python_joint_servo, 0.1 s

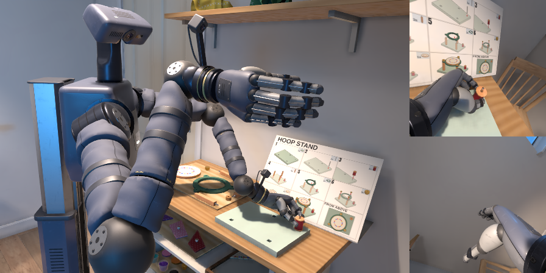R joints 33 66 14 142 14 -108 135, 428 -470 555, 99 -13 0, -13 -99 -7, 96, tips 15 -12 123, 21 106 124, 4 106 125, -13 107 122, -28 104 102. L joints 82 11 -131 78 -1 -48 -168, 667 -20 50, 45 -69 -57, -84 -54 -1, 10, tips 14 -31 124, 15 -66 125, 6 -45 62, -10 -43 56, -22 -42 51. Torso joints 716. Base. Camera 227 -932 600, 11 96 -26, 99 -10 4
right.servo_j([0.583, 1.149, 0.250, 2.471, 0.252, -1.885, 2.361])
right.gripper.move(0.096)
right.move_thumb(0.015, -0.012, 0.123)
right.move_index(0.021, 0.106, 0.124)
right.move_middle(0.004, 0.106, 0.125)
right.move_ring(-0.013, 0.107, 0.122)
right.move_little(-0.028, 0.104, 0.102)
left.servo_j([1.438, 0.185, -2.292, 1.367, -0.013, -0.832, -2.925])
left.gripper.move(0.010)
left.move_thumb(0.014, -0.031, 0.124)
left.move_index(0.015, -0.066, 0.125)
left.move_middle(0.006, -0.045, 0.062)
left.move_ring(-0.010, -0.043, 0.056)
left.move_little(-0.022, -0.042, 0.051)
torso.move(0.716)
base.move(0.000, 0.000, 0.000)

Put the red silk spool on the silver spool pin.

right.servo_j([0.583, 1.149, 0.248, 2.470, 0.251, -1.884, 2.362])
left.servo_j([1.432, 0.183, -2.293, 1.358, -0.018, -0.828, -2.922])
left.gripper.move(0.000)
left.move_thumb(0.015, -0.041, 0.122)
left.move_index(0.017, -0.055, 0.123)
left.move_ring(-0.010, -0.044, 0.055)
